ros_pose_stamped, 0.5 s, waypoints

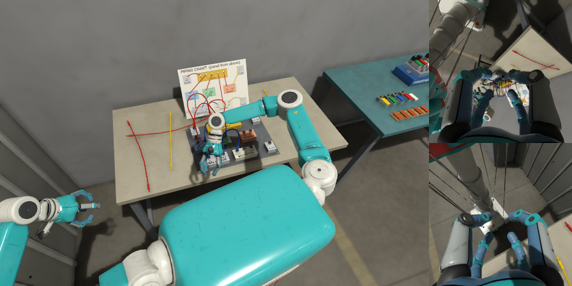R 329 -43 212, -56 41 -72, 83 28 -48, 40, tips 0 -27 124, 27 0 124, 0 27 123, -27 0 123. L 301 399 332, 21 -48 -85, 39 84 -38, 40, tips 0 27 123, 27 0 123, 0 -27 123, -27 0 123. Base. Camera -150 170 1075, 56 -27 -79, -43 -90 1
right_pose: {position: {x: 0.3294, y: -0.0432, z: 0.2120}, orientation: {x: -0.601, y: -0.708, z: 0.028, w: 0.371}}
right_gripper: {position: 0.0405}
right_thumb: {thumb_x: 0.0000, thumb_y: -0.0272, thumb_z: 0.1236}
right_index: {index_x: 0.0272, index_y: 0.0000, index_z: 0.1236}
right_middle: {middle_x: 0.0000, middle_y: 0.0267, middle_z: 0.1233}
right_ring: {ring_x: -0.0269, ring_y: 0.0000, ring_z: 0.1233}
left_pose: {position: {x: 0.3013, y: 0.3994, z: 0.3325}, orientation: {x: 0.167, y: 0.947, z: -0.227, w: 0.152}}
left_gripper: {position: 0.0402}
left_thumb: {thumb_x: 0.0000, thumb_y: 0.0268, thumb_z: 0.1230}
left_index: {index_x: 0.0271, index_y: 0.0000, index_z: 0.1227}
left_middle: {middle_x: 0.0000, middle_y: -0.0268, middle_z: 0.1227}
left_ring: {ring_x: -0.0267, ring_y: 0.0000, ring_z: 0.1228}
base: {forward: 0.0000, left: 0.0000, turn_left: 0.000}

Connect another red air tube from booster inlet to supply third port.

right_pose: {position: {x: 0.3299, y: -0.0421, z: 0.2114}, orientation: {x: -0.600, y: -0.710, z: 0.032, w: 0.367}}
right_gripper: {position: 0.0403}
right_thumb: {thumb_x: 0.0000, thumb_y: -0.0279, thumb_z: 0.1242}
right_index: {index_x: 0.0274, index_y: 0.0000, index_z: 0.1238}
right_middle: {middle_x: 0.0000, middle_y: 0.0259, middle_z: 0.1231}
right_ring: {ring_x: -0.0267, ring_y: 0.0000, ring_z: 0.1230}
left_pose: {position: {x: 0.3013, y: 0.4002, z: 0.3320}, orientation: {x: 0.168, y: 0.947, z: -0.228, w: 0.151}}
left_gripper: {position: 0.0404}
left_thumb: {thumb_x: 0.0000, thumb_y: 0.0273, thumb_z: 0.1233}
left_middle: {middle_x: 0.0000, middle_y: -0.0267, middle_z: 0.1228}
left_ring: {ring_x: -0.0267, ring_y: 0.0000, ring_z: 0.1229}
base: {forward: 0.0638, left: 0.0045, turn_left: 0.170}
